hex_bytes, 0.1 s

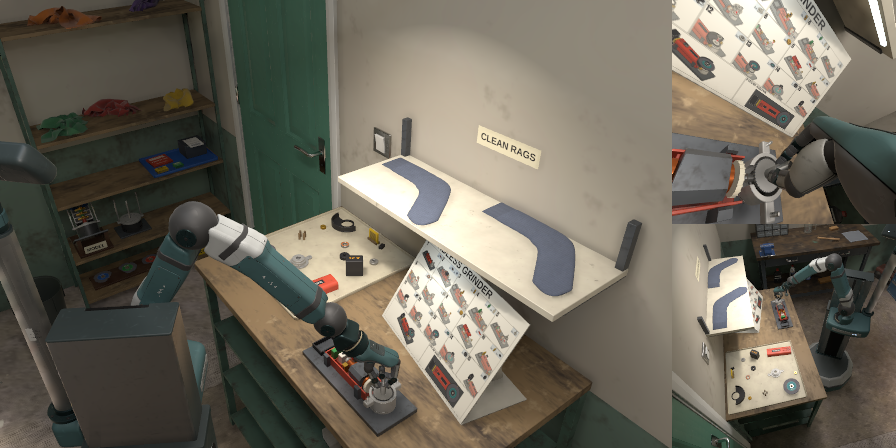R 88 1050 940, 4 100 -8, 100 -4 -2, 1, tips 17 35 124, 16 57 125, 6 45 63. Base. Camera 1139, -1 54 84, 100 2 0

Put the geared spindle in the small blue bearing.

800801827800800800FFF800800800800800800800800800800800800
